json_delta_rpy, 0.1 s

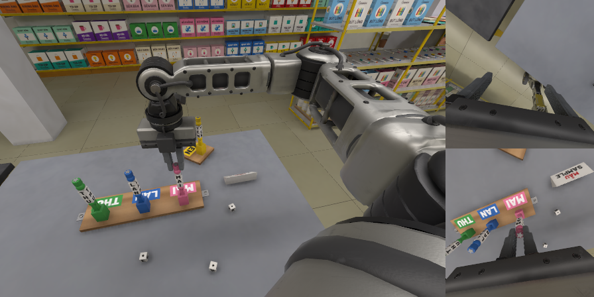R 430 -170 166, 0 1 -100, -57 -82 -1, 15. L 385 371 202, 0 0 -100, 0 -100 0, 110. Base. Camera 106 -53 496, 59 -48 -65, -63 -78 0

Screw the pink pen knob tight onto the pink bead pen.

{"right": {"position": {"x": 0.4, "y": 0.3, "z": 0.0}, "rotation": {"roll": -0.3, "pitch": 0.0, "yaw": -11.9}, "grip": 0.00}}
